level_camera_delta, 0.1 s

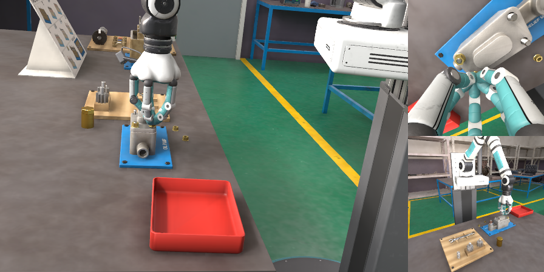R -82 346 1018, -1 100 0, 100 1 8, 1, tips 0 -7 144, 9 -2 144, 3 8 145, -7 6 145, -9 -5 146. Camera 441, 3 35 94, 100 -9 0

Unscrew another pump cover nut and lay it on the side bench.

R499492499500513500499t500505496i489503492m495490492r509492491l513506490
